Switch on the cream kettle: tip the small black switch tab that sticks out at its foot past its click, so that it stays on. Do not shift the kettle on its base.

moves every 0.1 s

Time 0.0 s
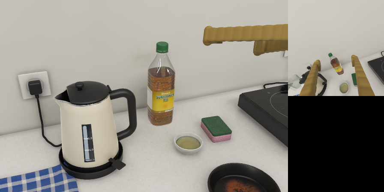C530 R554562420454536582588530536140

R500500500500500500460
R497502498499500500460
R492506496498501500460
R485513492495501499500
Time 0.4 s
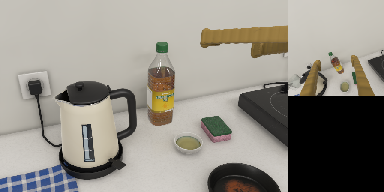C530 R552564419455537581589531534135

R478519487493502498460
R473523484491502498460
R470526483489503497460
R468528482487503497460
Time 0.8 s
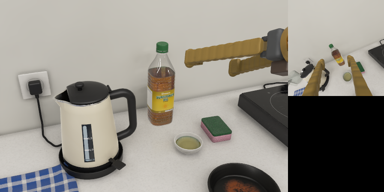C530 R540574412461550577591531526100

R467528481486502497460
R468528481485502497460
R468528482485503497460
R468528482484503497460
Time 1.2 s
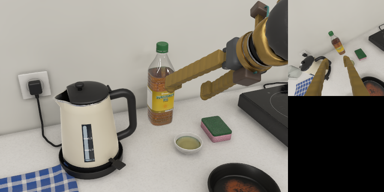C530 R526586404467567566594531514065

R468528481483502497460
R468528481482502498460
R467528480482502499460
R468528480481502500460
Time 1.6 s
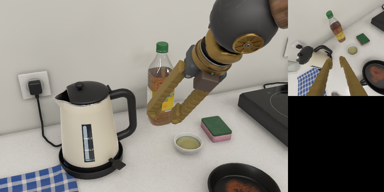C530 R512599395472583548595530503029

R468528480480501501467
R469527481481501502500
R471524483482501502500
R477519486485500502500
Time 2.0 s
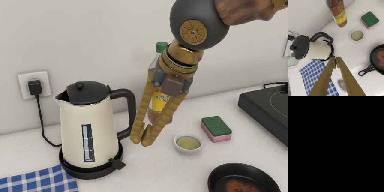C530 R499610388472593525595531493000

R484514490489500502500
R491507494493500502500
hold
R500500500
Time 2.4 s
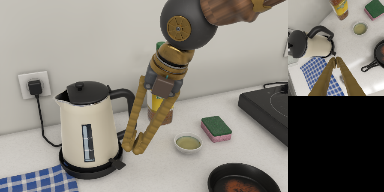C530 R495613385470594517594532490000

hold
hold
R497502504
R492507508
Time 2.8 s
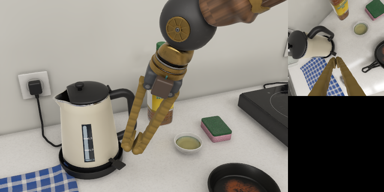C530 R494614387470594517594532490000

R486514513
R482520517
R481525517
R483527514
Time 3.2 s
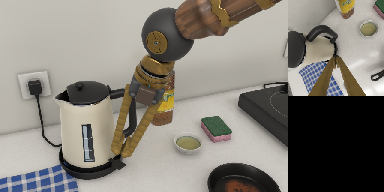C530 R487623393470594517594532490000

R489525510
R495521505
R498516502
R499512500
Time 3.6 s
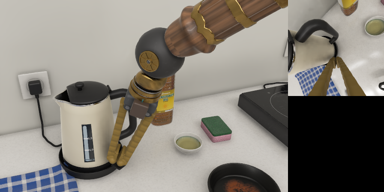C530 R484632395470594517594532490000

R500508500
R500507500
R500507500
R500507500
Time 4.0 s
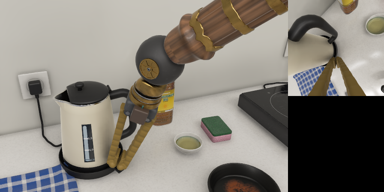C530 R484635395470594517594532490000

R500505500
R500503500
R500502500
hold
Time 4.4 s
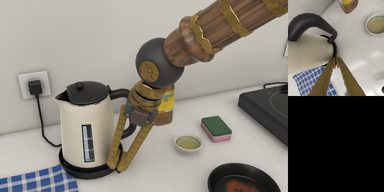C530 R484636395470594517594532490000

hold
R502497499
R503491498500500500540
R505482496500500500540
R508476493500500500540
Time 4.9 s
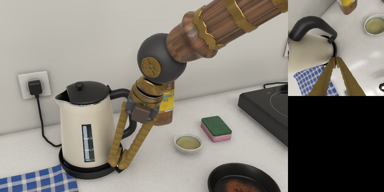C530 R485632394470594517594532490000

R512472491500500500540
R515472489500500500540
R517471487500500500540
R517472487500500499540
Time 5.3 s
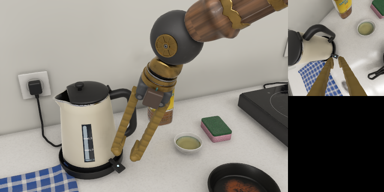C530 R492620390469594518594533490026

R517473486499500499540
R518474486499500500540
R518477487500500500540
R515479488500500500540
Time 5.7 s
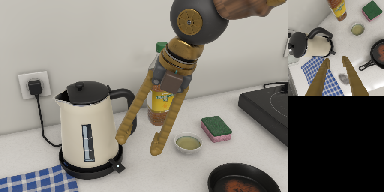C530 R499609384469594517594533490062

R512484491500500499540
R509490494500500499540
R504495497499500499540
R501498499499500500540
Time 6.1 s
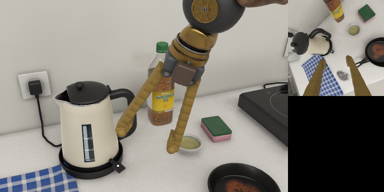C530 R503604381470594517594532490098

R500500501500500500540
R500500500500500500533
R500500500
hold
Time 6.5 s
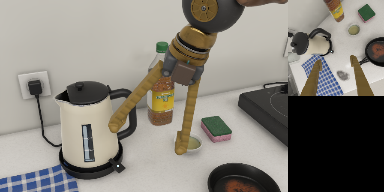C530 R503604381470594517594532490134

hold
hold
hold
hold
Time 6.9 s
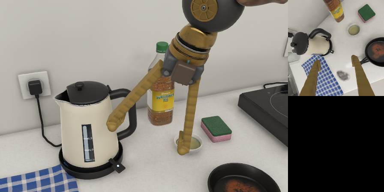C530 R503604381470594517594532490140

hold
hold
hold
hold
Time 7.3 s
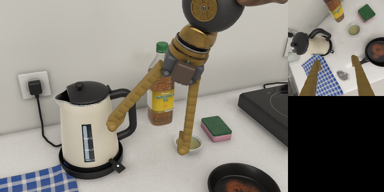C530 R503604381470594517594532490140

done
